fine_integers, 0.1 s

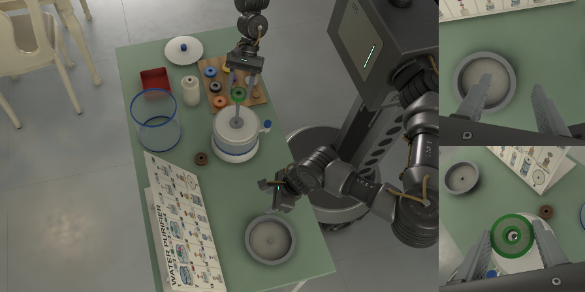R 497 5 1030, 32 55 -77, 87 -50 0, 50. L 497 349 942, 32 -13 -94, -38 -92 0, 50. Camera 750 748 2077, -12 -47 -87, -97 25 0
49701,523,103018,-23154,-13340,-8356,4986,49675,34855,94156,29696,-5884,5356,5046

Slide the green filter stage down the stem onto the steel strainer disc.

49915,791,102432,-23119,-13315,-8401,3903,49698,34764,94172,29703,-5889,5351,5046
